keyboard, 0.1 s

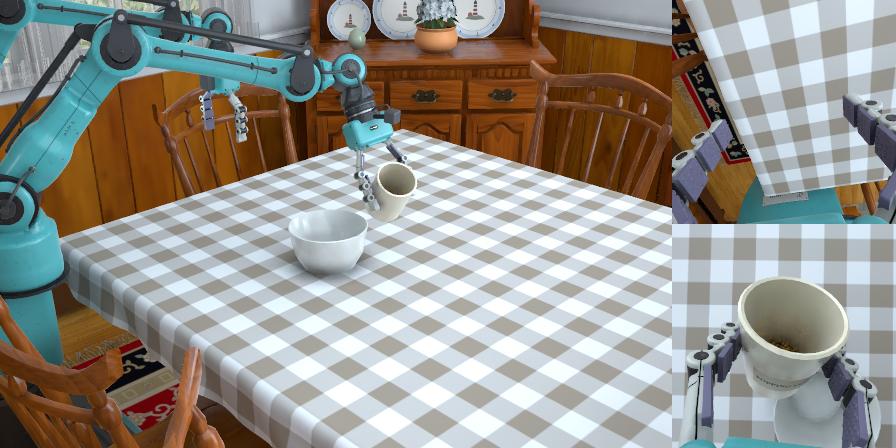R 93 611 1475, 32 89 -33, -84 11 -52, 74. L -273 589 1815, 0 100 0, 67 0 -75, 116. Camera 775, -1 41 91, 100 3 0

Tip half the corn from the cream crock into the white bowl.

R> a16 r1 w15 i3 e3 j1 x10
